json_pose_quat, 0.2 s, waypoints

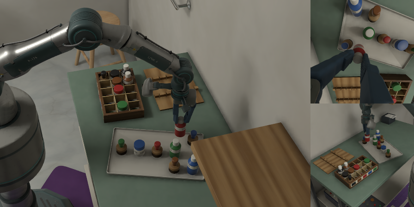R 622 -351 145, 0 -2 -100, -80 60 -1, 23. Base. Camera -156 -1238 1432, 42 56 -72, 82 -57 4
{"arm": {"position": [0.622, -0.351, 0.145], "rotation": [0.005, 0.449, -0.894, 0.007], "gripper": 0.023}, "base": [0.000, 0.000, 0.000]}

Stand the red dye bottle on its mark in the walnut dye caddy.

{"arm": {"position": [0.617, -0.294, 0.148], "rotation": [0.001, 0.449, -0.894, 0.004], "gripper": 0.019}}
